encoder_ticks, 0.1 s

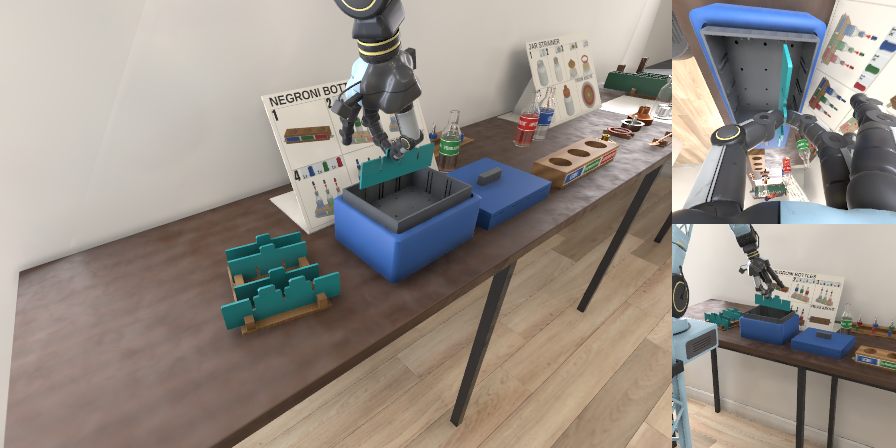R joints -18 30 -10 106 -23 42 24, 724 23 203, 13 -33 -94, 99 7 12, 0, tips 0 -11 175, 30 95 177, 0 9 177, -30 102 174. Torso joints 561. Camera 281 448 452, 69 -46 -56, -57 -82 -3
1847,2389,1940,3256,1782,2525,2322,0,0,-11,175,30,95,177,0,9,177,-30,102,174,561

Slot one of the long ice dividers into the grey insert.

1846,2391,1939,3258,1781,2522,2324,0,0,13,162,30,96,176,0,-30,153,-30,108,170,561
